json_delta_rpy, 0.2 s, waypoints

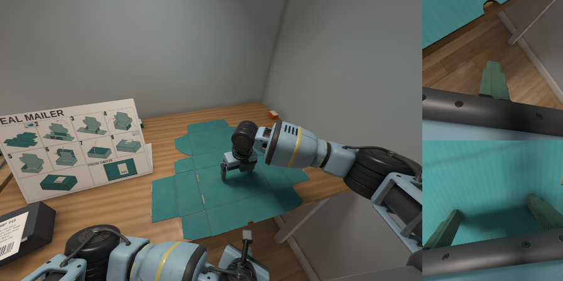R 541 -164 815, 2 0 -100, 17 -99 0, 105. L 297 -137 763, 48 -38 -79, -62 -78 0, 0. Base. Head -8 42. Camera 193 -11 1325, 74 -10 -67, -14 -99 0

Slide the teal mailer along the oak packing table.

{"right": {"position": {"x": -20.8, "y": -2.5, "z": -14.0}, "rotation": {"roll": -0.6, "pitch": 0.8, "yaw": 0.2}}, "left": {"position": {"x": 0.5, "y": -0.2, "z": -0.1}}, "head": {"pan": -0.1, "tilt": 0.0}}
